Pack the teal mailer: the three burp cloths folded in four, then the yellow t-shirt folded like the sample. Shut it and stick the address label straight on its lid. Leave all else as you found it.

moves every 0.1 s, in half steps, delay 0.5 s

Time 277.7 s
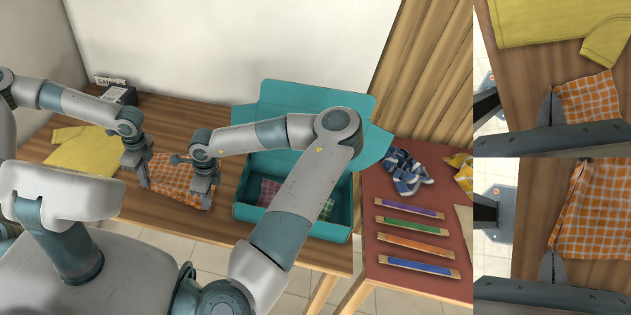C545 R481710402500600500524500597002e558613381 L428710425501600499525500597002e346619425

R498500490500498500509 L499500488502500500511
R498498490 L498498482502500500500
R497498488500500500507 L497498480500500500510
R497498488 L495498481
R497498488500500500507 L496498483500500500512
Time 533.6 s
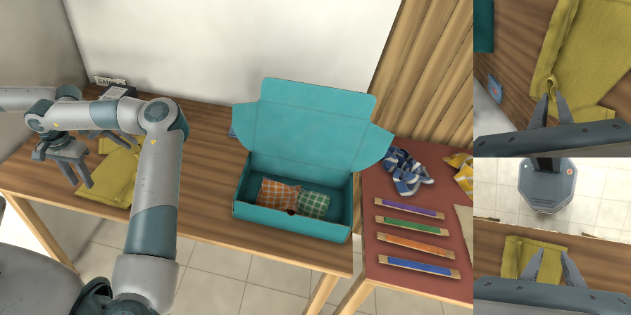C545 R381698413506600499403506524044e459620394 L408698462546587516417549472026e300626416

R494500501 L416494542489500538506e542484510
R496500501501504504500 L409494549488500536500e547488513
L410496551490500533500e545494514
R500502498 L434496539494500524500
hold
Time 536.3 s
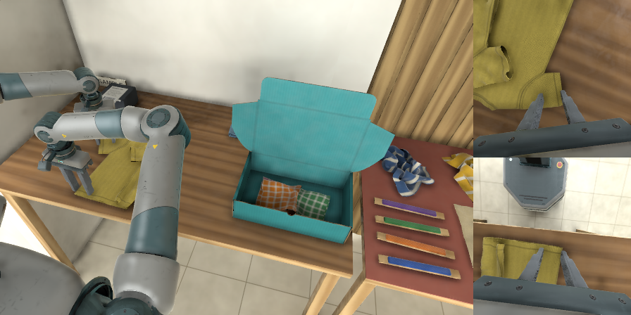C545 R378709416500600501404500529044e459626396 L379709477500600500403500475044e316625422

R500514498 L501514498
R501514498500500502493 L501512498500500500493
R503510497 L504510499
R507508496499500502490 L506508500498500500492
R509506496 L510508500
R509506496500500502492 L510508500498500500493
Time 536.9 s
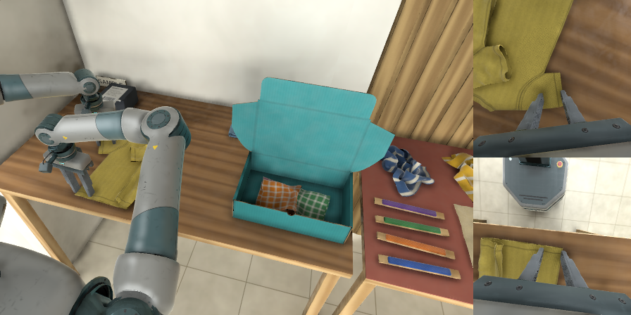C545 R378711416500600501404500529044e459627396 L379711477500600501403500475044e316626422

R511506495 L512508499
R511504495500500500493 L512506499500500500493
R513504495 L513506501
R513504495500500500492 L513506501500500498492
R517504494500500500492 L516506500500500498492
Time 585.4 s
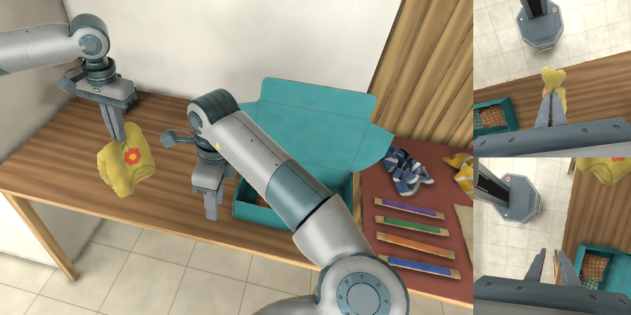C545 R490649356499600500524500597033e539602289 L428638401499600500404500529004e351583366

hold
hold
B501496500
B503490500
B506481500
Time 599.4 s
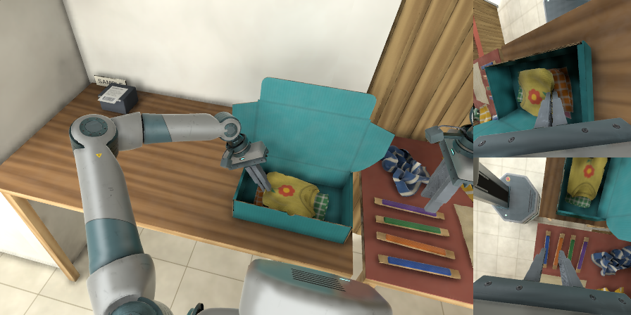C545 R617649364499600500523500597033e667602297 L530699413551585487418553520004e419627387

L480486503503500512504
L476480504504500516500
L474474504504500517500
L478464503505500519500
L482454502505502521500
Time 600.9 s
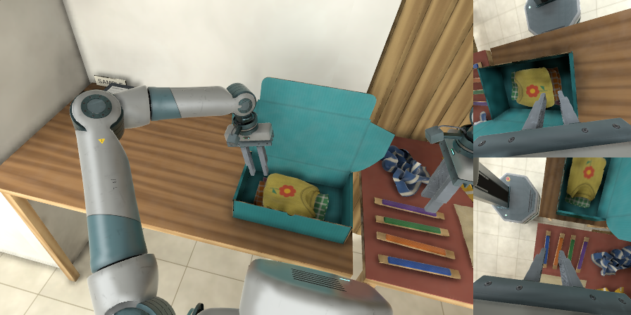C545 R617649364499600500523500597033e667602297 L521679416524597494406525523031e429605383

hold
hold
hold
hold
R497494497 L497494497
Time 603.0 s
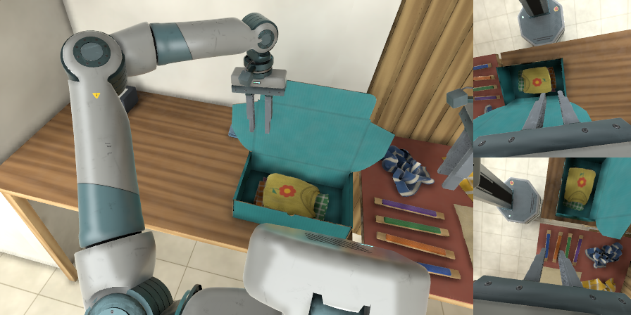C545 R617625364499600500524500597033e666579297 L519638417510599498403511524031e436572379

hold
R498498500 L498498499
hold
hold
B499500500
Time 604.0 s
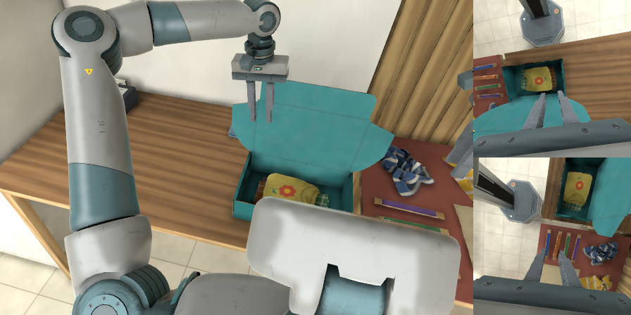C545 R617619364499600500523500597033e667572297 L519632417510599498403511524031e436565379

hold
hold
hold
hold
hold
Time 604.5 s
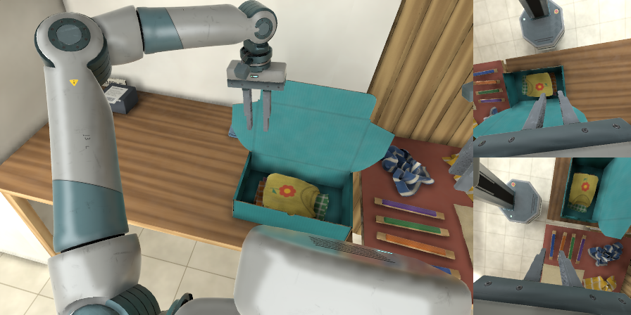C545 R614618351499600501524500597033e664572286 L515630404510599498403511524031e432564368

hold
hold
hold
hold
hold
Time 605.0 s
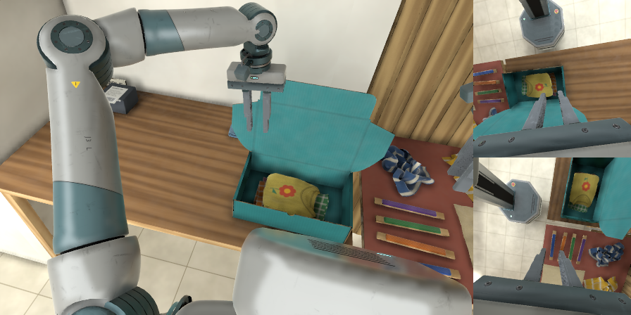C545 R614620354499600499524501597033e664572287 L516632408510599497403511524031e433564369

hold
hold
R493502520 L490498509500512502500
R488506544 L482498521503524503500
R482508562 L476498528503534503500
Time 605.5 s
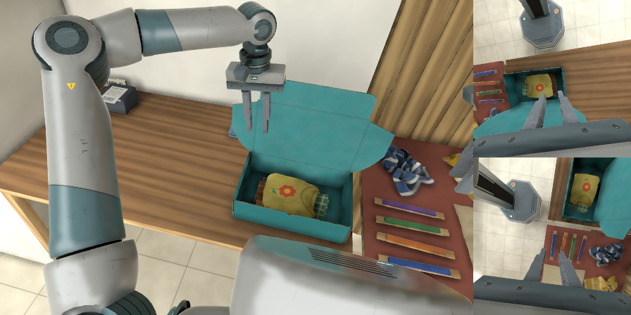C545 R614620354499600500524501597033e664572287 L516632407510599497403511524031e433565369

R479508567 L475498531503538503503
R481506564 L474496529503540503500
R482506562 L476494528503538505500
R484506561e466494554 L478496530503538505500e513512511
R486508563 L481498531503538505500e515512511
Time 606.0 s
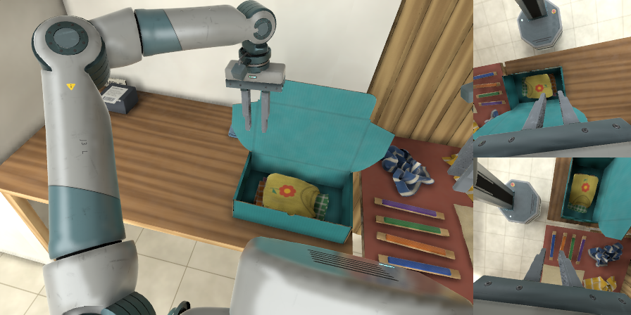C545 R613620357499600500523500597033e662571292 L514631409509600498406509532031e433566370

R486508563 L483498533505538503500e515512511
R488510561 L485498530505538503500e517514512
R488508561 L487498532503538503500e519514512
R490508560 L487498532503538505500
R492508560501502498500 L491498531503538505500
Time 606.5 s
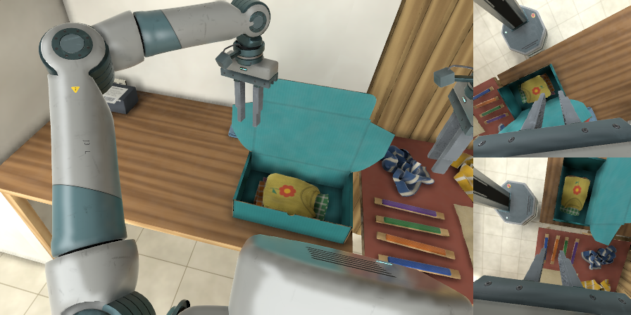C545 R610622371499600499524501597033e655570303 L510631415505600497418506557034e434569372

R493510557 L493498532505538503500
R493508555 L495498532503538503500
R493510555 L495498532502538501500
R495508557500500500500 L498498533500538500500
R497510556500500500503 L500500533500538500500
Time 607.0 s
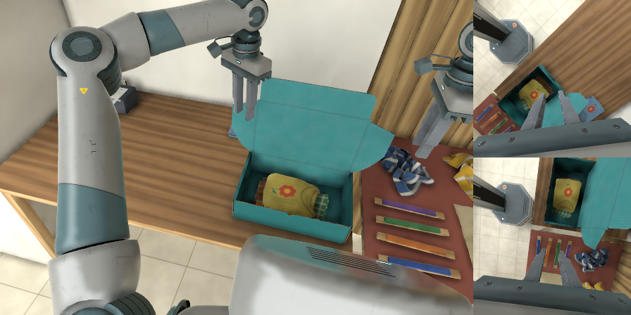C545 R608624385499600499524501597033e648571313 L507631423502600499437502577034e437571374

R497510554 L500502535498540500500
R497510554500500500500 L500502535498540500500
R498512552 L500500535500538500500e540516513
R498510552 L502500534500538500500e542514511
R500512551500502500500 L503500536500538500500e548516511
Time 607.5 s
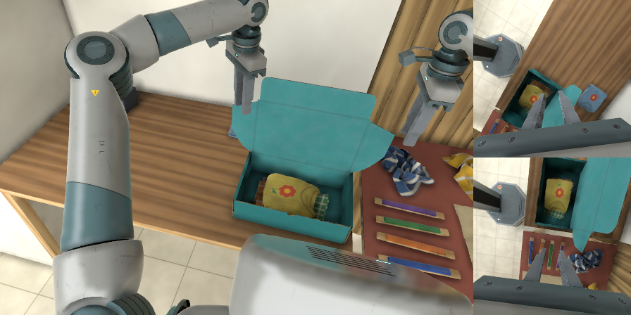C545 R607626397500600499524501597034e641573322 L506631430500600499461501592034e441575377

R500510551 L505500536500540500500e553520514
R500512551498502500500 L505502538500538500500e557522513
R502512549 L506504540500538500503e562524512
R502512549 L506504540500538500500e573524513
R503512547 L507504537500536500500
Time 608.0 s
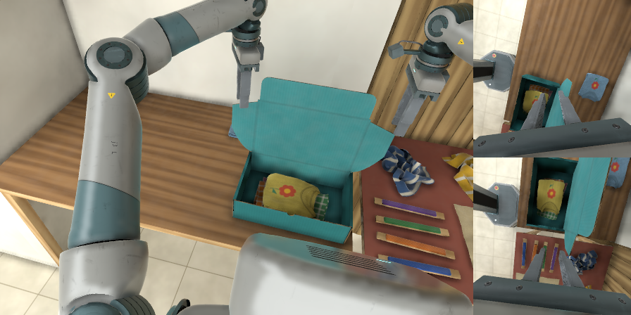C545 R606629409499600498524502597036e633576331 L507632438500600498488502599034e448578379

R501508531 L506502523500526500500
R501502514 L502500510500514500500
hold
hold
R499498496500500500500
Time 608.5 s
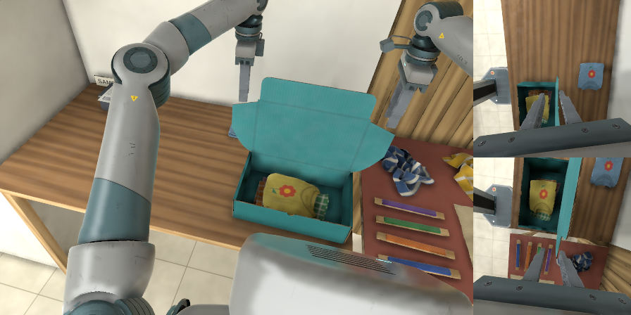C545 R607632420499600497525504597036e621580340 L508632447500600497517503599037e460582381

L500498498
hold
hold
hold
L499498494
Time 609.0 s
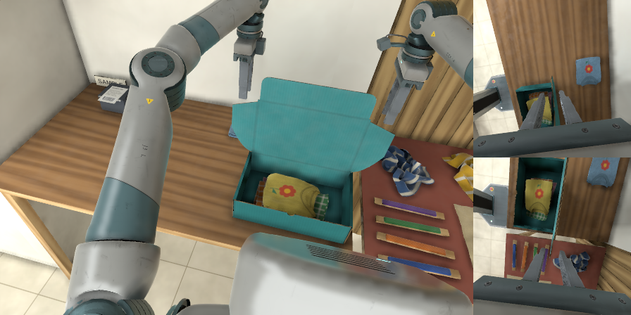C545 R607632424499600497525503597036e619581342 L508633449499600497525503597037e463583381

hold
hold
hold
hold
hold
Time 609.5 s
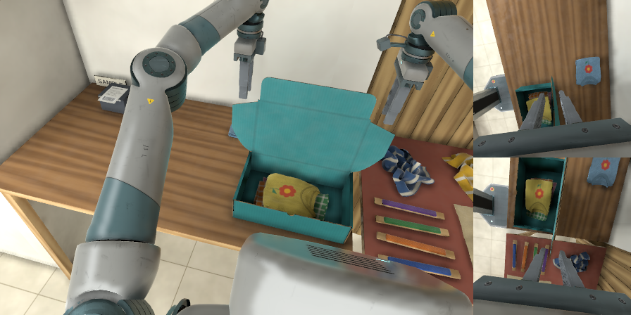C545 R607633424499600497525504597036e619581342 L508633450499600497525503597037e463583381

L501498494
R499498494
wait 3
R499510496500500500496 L499510496500500500495
R499524496500500500492 L499524496500500500491
R499534496 L499534496
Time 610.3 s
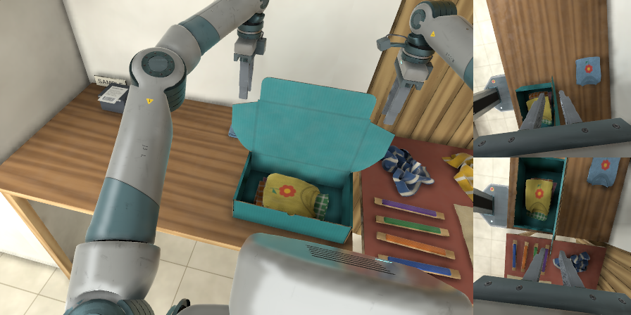C545 R607633424499600497525504597036e619581342 L509633449499600497525503597037e463583381

R499536496500500500496 L500536498500502500496
R499536496 L498536499
R499536496500502500496 L497536497500502500496
R499536496 L499536496
R497534497 L499534496
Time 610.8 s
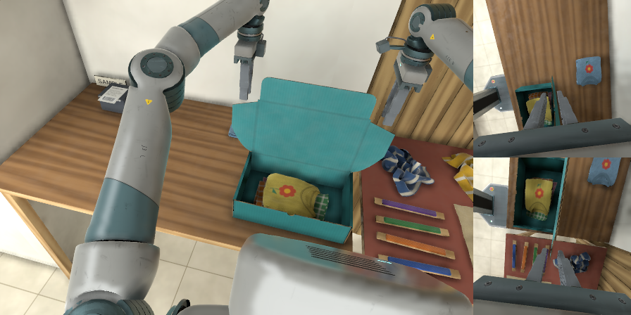C545 R607636423499600497525504597028e620583342 L509636449499600497525503597028e462584382

R499524496 L500524498
hold
L499502496
hold
hold
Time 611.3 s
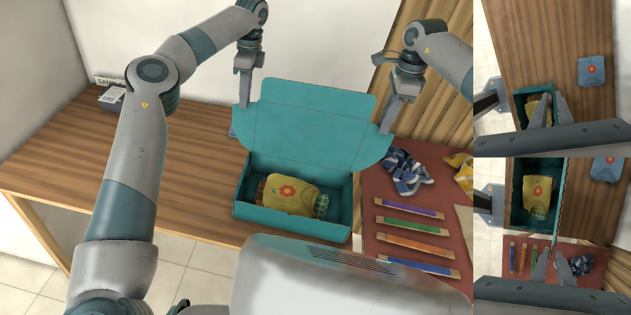C545 R607644423499600496526504596020e623586342 L509644450499600496526504596020e459588383

hold
R500498498500500500497 L499498496500500500497
L499498496
R499498496502500500497 L499498496500500500497
hold
R499498496500500500497 L499498496500500500497
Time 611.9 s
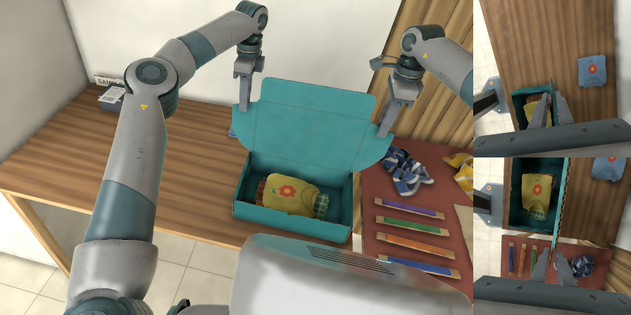C545 R607645423499600496526504596020e624587342 L509645450499600497526504596020e458589384

R499498496500500500500
R498498499500500500497 L499498496500500500497
hold
R499498496500500500497 L499498496502500500497
R499498496
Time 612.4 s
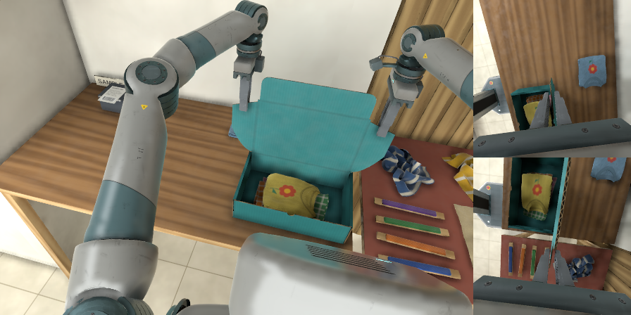C545 R607646423499600497526503596010e624587341 L509645450499600496526504596011e458589384

hold
hold
hold
R499498496500500500507 L500498498500500500507
hold
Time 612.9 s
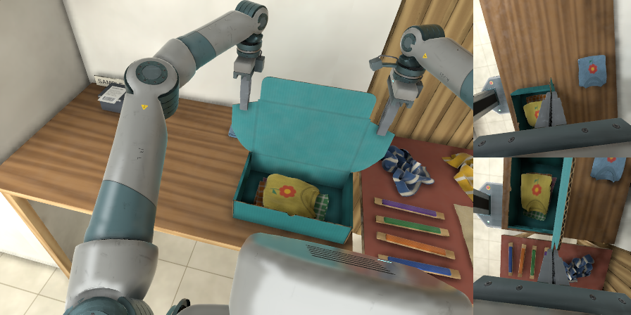C545 R607645423499600497526503596002e624587342 L509645450499600497526503596002e458589384

hold
L499498496
hold
hold
hold
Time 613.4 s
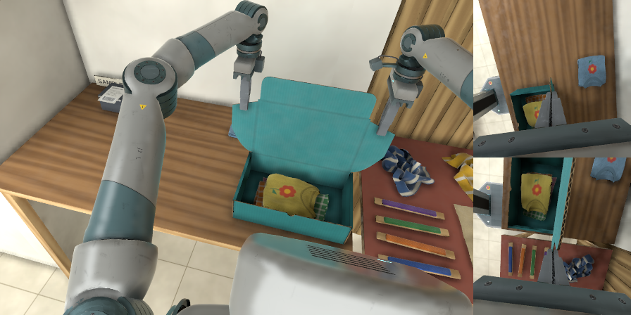C545 R607645423499600497526503596002e624587342 L509645450499600497526503596002e458589384

R499498494500504500500 L499498494500494500500e512498499
R498496490500514500500e494496501 L498498490500486500500
R497496486500522500500 L496498484500478500500
R496496483501526498500 L496498483500472500500
R494496483501528498500 L496498483500472500500
R494496483502530500500 L496498483502470500500
R494498483502530500500 L498498482502470500500
R494498483502530500500 L498498482502470500500
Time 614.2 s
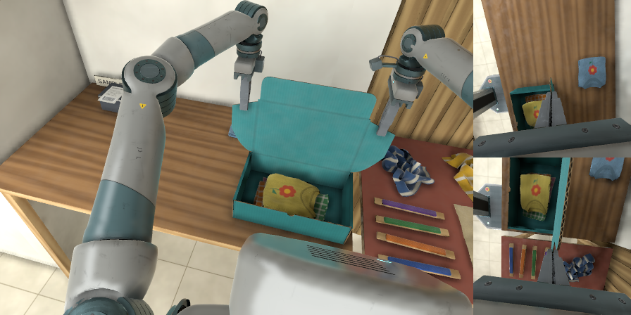C545 R607645423499600497532503595002e625586341 L509645449499600497520503598002e457588383

R492496483502530500500 L498498482502472500500
R492496485502530500500 L498498482502472500500
R490496486502530500500 L500498484502470500500
R490498486502530500500 L500498484502470500500
R490498486502530500500 L502498483502470500500e500492498
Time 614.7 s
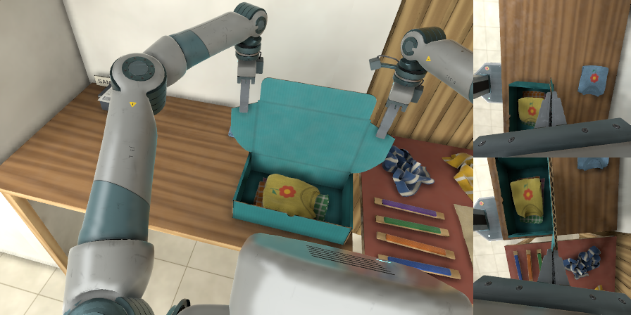C545 R606645420500600499550501586002e628583338 L508645446500600499499501600002e452586382

R490498486502530500500 L502498483502470500500
R488498486502530500500 L502498483500468500500
R488498486502530500500 L502498481502468500500
R489498488502530500500 L502498483502470500500
R489498488502530501500 L504498483502470500500
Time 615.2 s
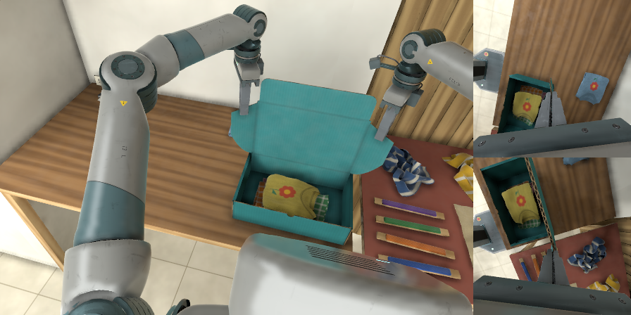C545 R604645417500600500568500574002e631582335 L508645443500600500479500598002e448585382

R489498488502530501500 L504498483501470498500
R487498489502532501500 L506498482501470498500
R487498489502528501500 L504498485501472498500
R492498492502520500500 L503498489
L502498493500490498500
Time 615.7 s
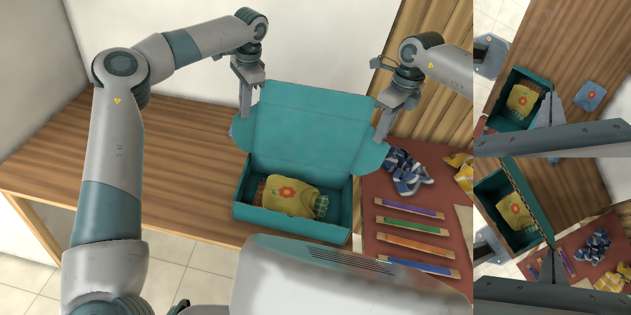C545 R602646415501600502583498556002e632580333 L509646440500600502456498590002e445583380

R497498497
hold
hold
hold
hold
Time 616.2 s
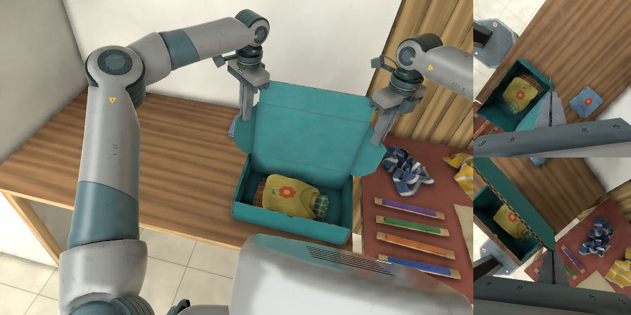C545 R601646413501600503591498542002e633578332 L509646438501600503443498582002e444582380

R495498497502504501500 L502498493502494500500e506496501
R492498494502512501500 L504498491504488499500e503492497
R488498493504518501500e497490497 L505498486504480499500
R487498491506524501500 L507500486503478497500
R486498491506524501500 L506500484503476497500
R485500489506526501500 L506500484503476497500
R485498489505526503500 L508500484503474497500
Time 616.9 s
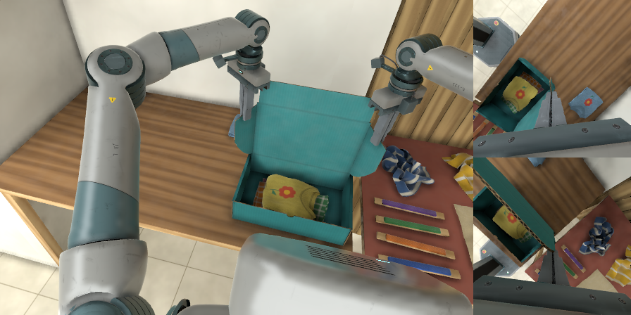C545 R600646413501600503592498540002e633578332 L509646437501600504440498580002e443581380

R483498490505526503500 L508500484503474497500
R484498492505526503500 L508500484503474495500
R484500492507526502500 L508500484503474495500
R484500492507526502500 L508500484503474495500
R484500492507526502500 L511500485503474495500
